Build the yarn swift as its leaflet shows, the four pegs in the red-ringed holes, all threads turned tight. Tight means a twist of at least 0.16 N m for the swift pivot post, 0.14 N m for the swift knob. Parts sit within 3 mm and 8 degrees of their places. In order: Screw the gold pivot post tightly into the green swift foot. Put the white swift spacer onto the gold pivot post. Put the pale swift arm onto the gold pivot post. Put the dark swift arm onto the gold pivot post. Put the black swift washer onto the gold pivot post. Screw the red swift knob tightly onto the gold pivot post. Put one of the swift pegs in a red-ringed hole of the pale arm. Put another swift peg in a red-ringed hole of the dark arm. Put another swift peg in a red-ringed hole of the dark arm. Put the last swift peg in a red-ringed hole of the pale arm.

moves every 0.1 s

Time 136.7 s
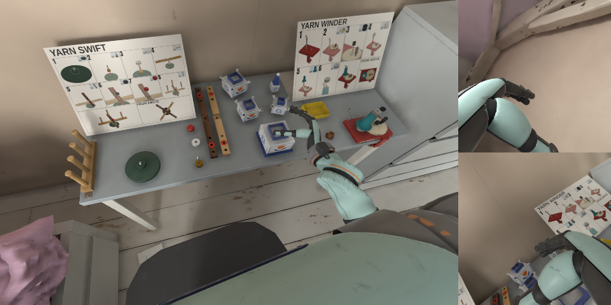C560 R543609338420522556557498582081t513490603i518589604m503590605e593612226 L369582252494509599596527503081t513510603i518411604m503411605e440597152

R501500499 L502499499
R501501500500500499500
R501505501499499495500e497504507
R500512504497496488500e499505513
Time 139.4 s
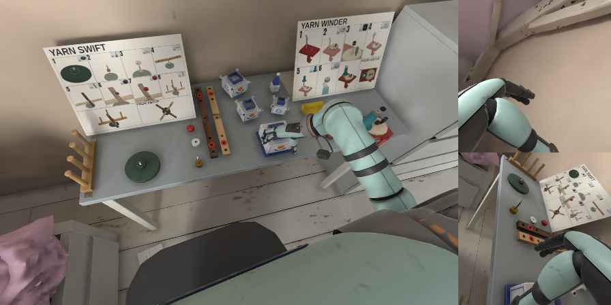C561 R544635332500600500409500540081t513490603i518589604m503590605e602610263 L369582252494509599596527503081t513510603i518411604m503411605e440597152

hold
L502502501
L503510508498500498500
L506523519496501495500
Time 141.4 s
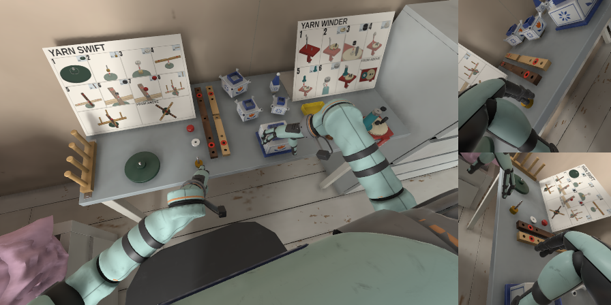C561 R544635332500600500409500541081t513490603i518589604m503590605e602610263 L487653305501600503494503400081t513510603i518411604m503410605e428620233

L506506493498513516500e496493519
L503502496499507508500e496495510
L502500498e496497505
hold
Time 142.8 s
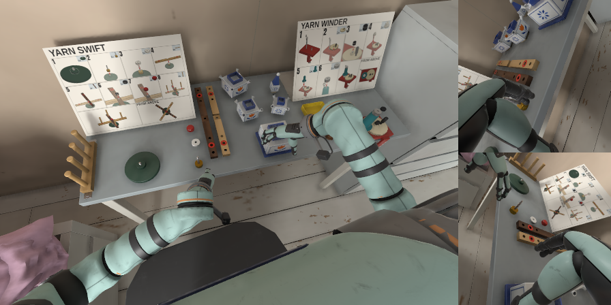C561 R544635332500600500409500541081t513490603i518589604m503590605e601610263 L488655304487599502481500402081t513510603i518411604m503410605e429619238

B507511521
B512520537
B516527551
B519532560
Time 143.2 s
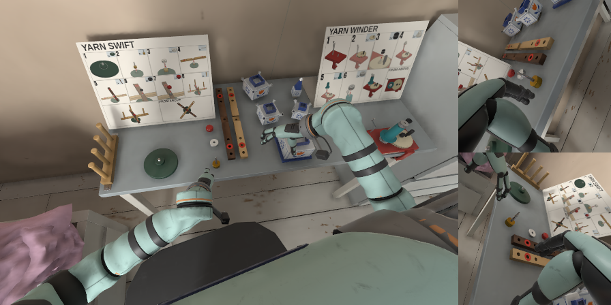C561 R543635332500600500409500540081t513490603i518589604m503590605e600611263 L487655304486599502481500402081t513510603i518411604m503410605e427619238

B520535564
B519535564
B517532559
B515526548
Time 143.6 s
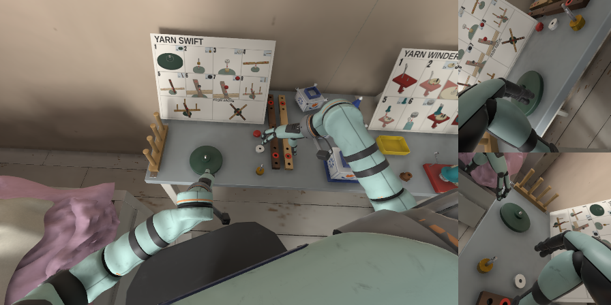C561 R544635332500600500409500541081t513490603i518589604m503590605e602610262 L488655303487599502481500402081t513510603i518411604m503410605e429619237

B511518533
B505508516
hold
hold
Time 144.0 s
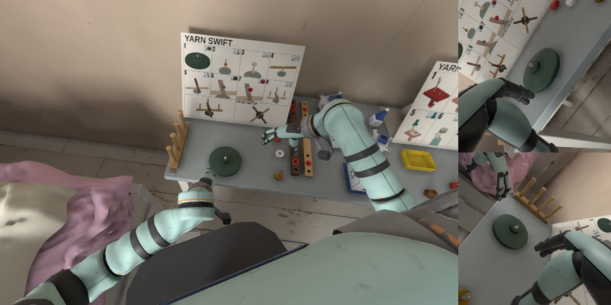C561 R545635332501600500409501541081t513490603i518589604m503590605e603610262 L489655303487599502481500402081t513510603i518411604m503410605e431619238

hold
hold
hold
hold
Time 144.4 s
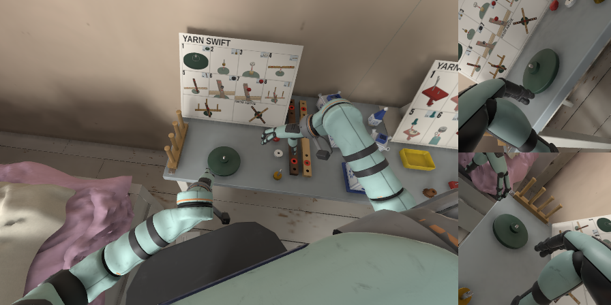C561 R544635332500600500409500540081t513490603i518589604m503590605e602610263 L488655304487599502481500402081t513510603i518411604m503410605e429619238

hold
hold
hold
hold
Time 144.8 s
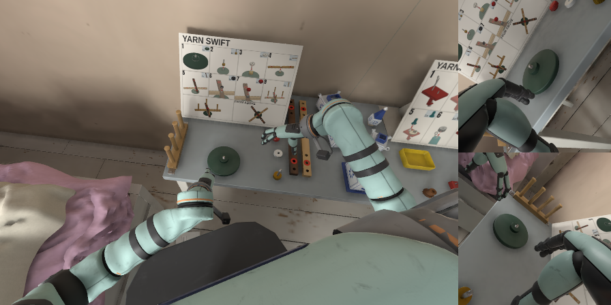C561 R544635332500600500409500541081t513490603i518589604m503590605e601610263 L488655304487599502481500402081t513510603i518411604m503410605e428619238

Lt508496501i500497499m500499500
Lt533475500i501487494m500491498
Lt549450488i503479488m500480495
Lt539430470i504476483m500469486
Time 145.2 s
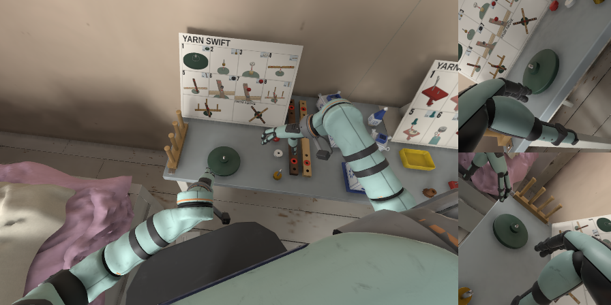C561 R544635332500600500409500541081t513490603i518589604m503590605e601610263 L488655304487599502481500402077t546489603i519399599m503400604e429619238

Lt505426460i504481483m500472484
Lt486448469i502487487m500485490
Li501495494m500492493
Lt488492497
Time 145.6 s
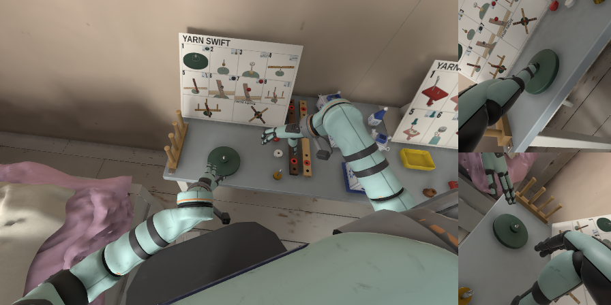C561 R544635332500600500409500541081t513490603i518589604m503590605e602610263 L488655304487599502481500402027t553416563i522380583m503373588e429619238

Rt500501500i500499500m500499500 L501499499t494497499
R502502497500497500500t500506501i500494501m500493500 L503496493i500500499m500498497
R504505494500493500500t500511501i500489501m500488500 L506493484t498499500i500500499
R506507491500489500500t500515501i500486501m500488500 L508491475m500499499
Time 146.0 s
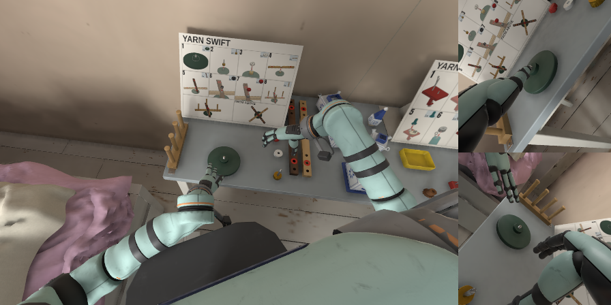C561 R544636331500600500407500536075t513496604i518582605m503583605e602610262 L489653300487599503481500402024t547413562i522383586m503370585e429620235

R506509489500487500500t500513500i500488500m500488500 L510491469i500497496m500501501
R506511488500485501500t500505500i500499500m500496500 L510501479
R507512487500484501500t500511500i500493500m500495500 L508516495e496498504
R507515488500485500500t500504500i500497500 L506521505
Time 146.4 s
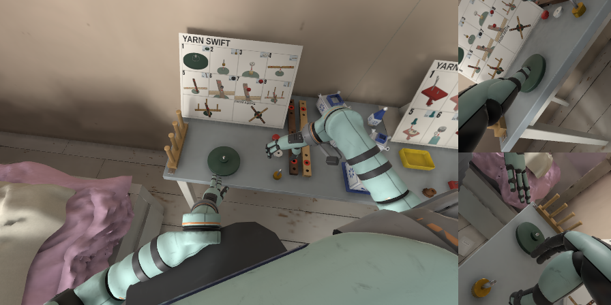C561 R546640327500600500401500517055t513507605i518574606m503574605e604609261 L492653292487599503481500402023t546413563i522383585m503371586e431621231

R506517489500485500500m500495500e497502503 L503518508
R506520489499486500500t500505500i500497500m500497500e494504503 L502511505
R505524490499488500500t501518497i500489499m500494499e492506502
R504523493500492500500t500499500i500499500m500499500
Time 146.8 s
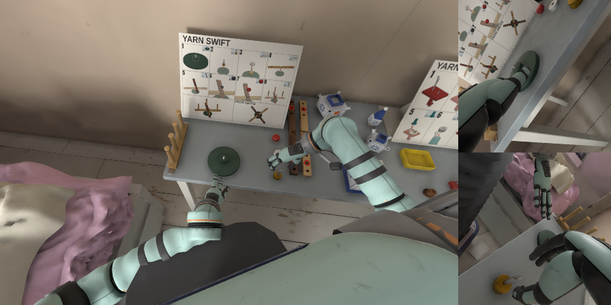C561 R549650321499600500400499492037t513517604i518566605m504568605e603610259 L493660295486599502481500402023t546413563i522382585m503371586e431621233

R502520497
R502512499
R501504499
hold
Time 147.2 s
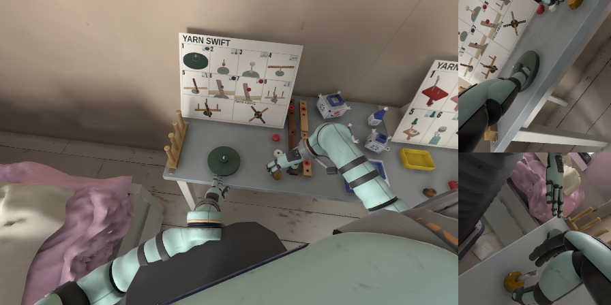C561 R549656320499600500401499490043t513512605i518568606m504568605e601611258 L493660295487599502481500402023t546413563i522382585m503371586e431621233

hold
R502510500 L503504509
R503520501500500499500 L505508518
R502520501 L505510518
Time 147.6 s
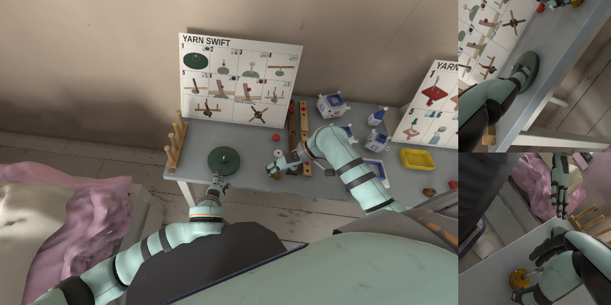C561 R550660321500600500401500490044t513511605i518568606m504568605e600613258 L494662299487599502481500402023t546413563i522382585m503371586e433620236

R501516500 L504509516
R501509499 L503505509501501500500
hold
hold
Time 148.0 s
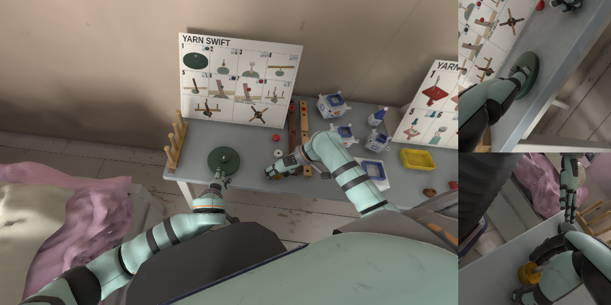C561 R549665321501600500401501490044t513511605i518568606m504568605e598614257 L495664303486599503480500402023t546413563i522382585m503371586e433619239

Rt500502500i500497500m500497500
Rt500505500i500495500m500495500
Ri500495500m500495500
Rt500504500i500494500m500495500
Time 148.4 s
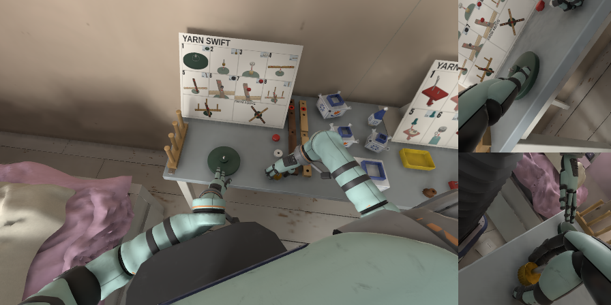C561 R550665321501600500401501490037t513515605i518564606m504564605e598614258 L495664303487599503480500402023t546413563i522382585m503371586e433619239

Rt500504500i500494500m500495500
Rt500504500i500494500m500495500
Rt500504500i500494500m500495500
Rt500505500i500499500m500495500
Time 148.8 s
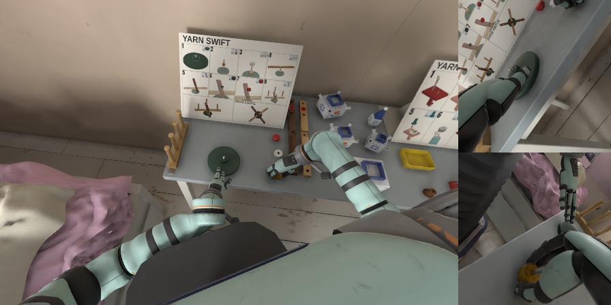C561 R549665321501600500401501490026t513519605i518557606m504558605e598614258 L495664303487599503480500402023t546413563i522382585m503371586e433619239

Rt500505500m500495500
Rt500501500i500497500m500499500
Rt500508498i500492498m500497499
Rt501515495i500488496m500495497
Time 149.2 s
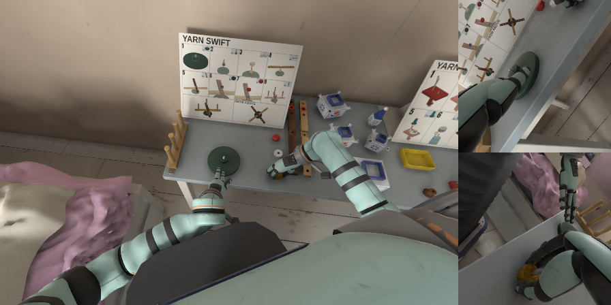C561 R550665321501600500401501490022t513521605i518555606m503556606e598614258 L495664303487599503480500402023t546413563i522382585m503371586e433619239

Rt501518494i499488496m500494497
Rt501514496i499491497m500496498
hold
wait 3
R500499500
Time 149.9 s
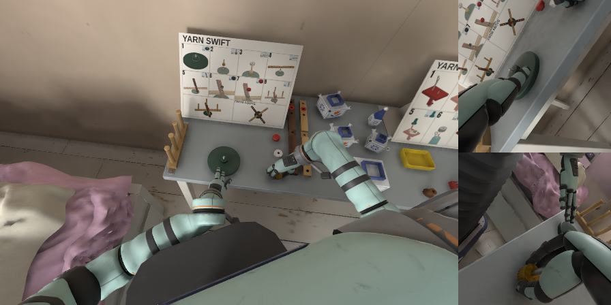C561 R549665321501600500401501490021t513521604i518554605m503555605e598614258 L495664303487599503480500402023t546413563i522382585m503371586e433619239

hold
hold
hold
R501489499e499500504 L501503501
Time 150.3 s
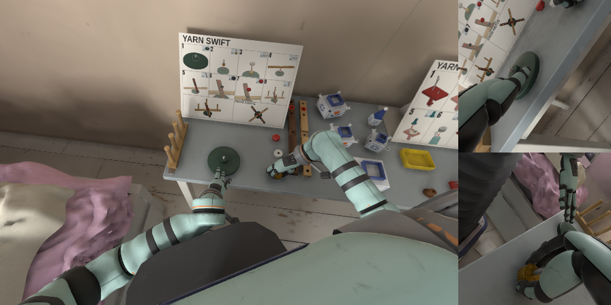C561 R549665321501600500401501490021t513521604i518554605m503555605e598614258 L495664303487599503480500402023t546413563i522382585m503371586e433619239

R499479500500499501500 L501508502
R491480503500494500500 L502510503
R482485506500489500500t501516496i499490497m501495498 L502508503
R475490508500485500500t501518495i499489497m501494498 L500506501i501497496m501500500
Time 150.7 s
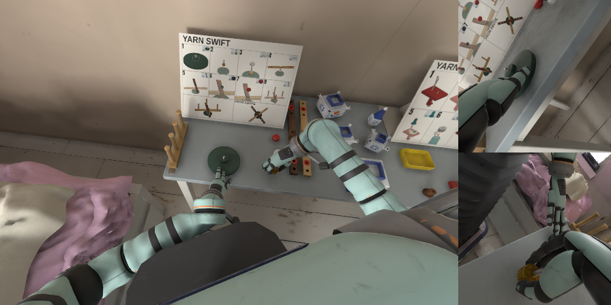C560 R543656323501600500402501478021t513522604i517554605m503555605e599612264 L495668305487599505481502402024t546413563i521382584m502371585e434619241

R472493509500484500500t501520494i500487496 L500505501
R471493510500483501500i500487496 Li502498496
R471493510500483501500m500493498e476500537 Li502498496m502501501
R471493509500483500500t502519494e473499535 Li502498496
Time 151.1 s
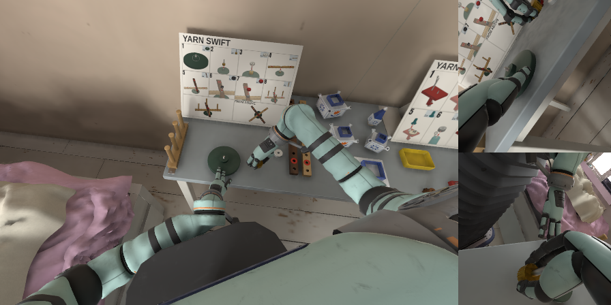C561 R530654327500600500412501453020t512522604i518554605m503556605e592612279 L495668305487599506481503402025t546413563i521381583m503370585e434619241

R471492509500483500500e471496535 Li502498496m502501502
R471492510500484501500 Li502498496
R471492509500484501500 Li502498496
R471492509500483500500 Li502498495m502503503
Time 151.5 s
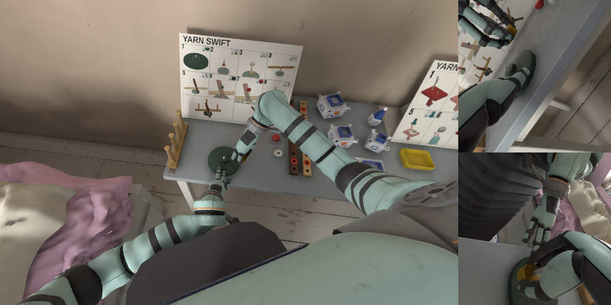C561 R516651332500600500427500432020t513522604i518554605m503555605e581610293 L495668305487599506481503402025t546413563i522380582m503370585e434619240

R471493509500483500500 Li502499495m502504504
R472494509500484500500 Lm502503503
R475496508500486500500 Li500500498m502502502
R483504505500490501500 Li499501502m503502502
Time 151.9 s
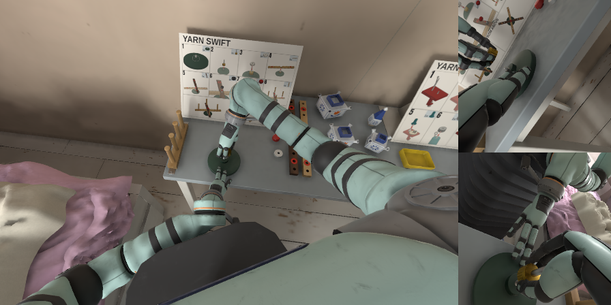C561 R504649335501600500445500417020t513522604i518554605m503555605e567605304 L495668305487599506481503402026t546413563i524379578m503370584e434619240

R492511502500495501500 Li499501503m503503503
R498508500 L501502500497500501500
R501502499501500500500 Li499501502
hold
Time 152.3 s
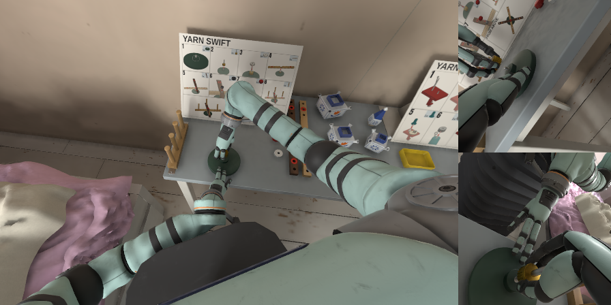C561 R502652336501600500447500415020t513522604i518554605m503555605e563605304 L495668305487599505481503402025t546413563i523380581m503370584e434619240

Lm503503504
R501500500
R501504499 Li500500501
R502508499 Lm503504505
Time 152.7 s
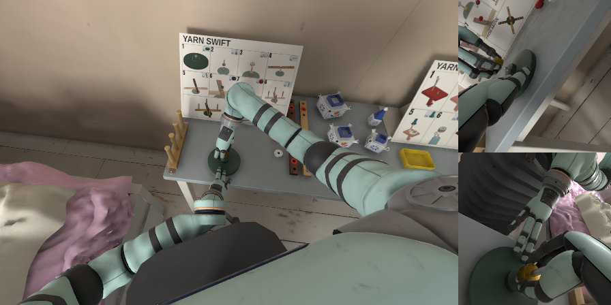C561 R502654336501600500447500415020t513522604i518554605m503555605e562605304 L495668305487599505481503402025t546413563i523379581m503370584e434619240

R502509499
R502509499 Li499502502
R501505500 Li499503503m503504504
R501501500 Li499502502
Li500499499
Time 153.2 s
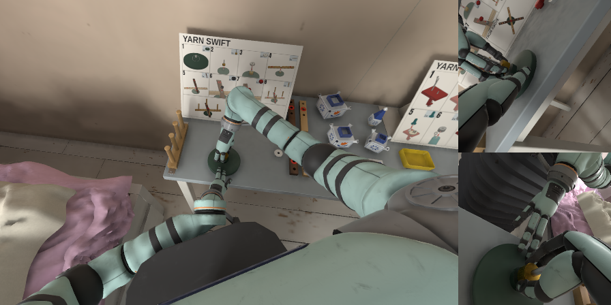C561 R502657336500600500447500415020t513522604i519554605m503555605e561606303 L495668305487599505481503402025t546413563i522380582m503371585e434619241

Lm503504504
R501500500500502500500 Li500499498m503504505
R501500500500512500500t503519494m501493497e498505495
R501500499500523500500 Li500499498
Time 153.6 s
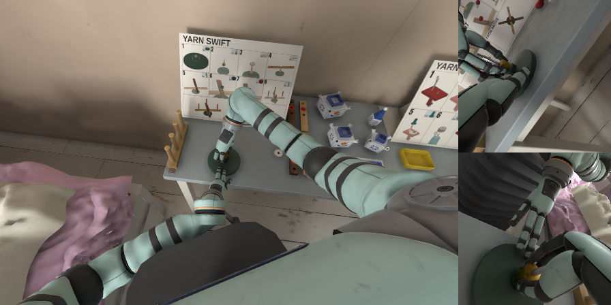C561 R502657336501600500437500423020t513522604i519554605m504555605e562607302 L495668305487599505481503402025t546413563i522379580m503370585e434619241

R501500499500534500500 Li500500501
R501501499500543500500 Lm503504504
R501501498500547500500e512519466
R501500498500547501500 Li500501501m503505505
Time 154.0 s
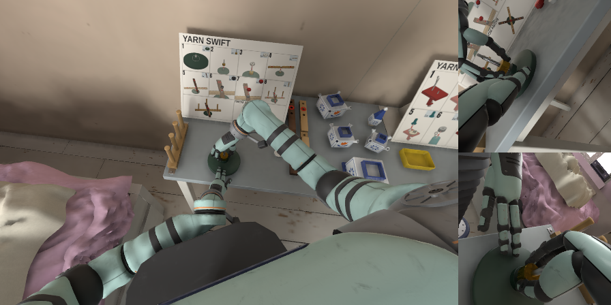C561 R502657335501600499403501476020t514522604i519554605m504555605e570614289 L495668305487599505481503402025t546413563i522379581m504370585e434619240

R500501499501547501500e500518462
R500501500501547500500 Li500502502
R501500500500547500500 Li500501500m503505506
R501500500500547500500e487510469 Li500500499
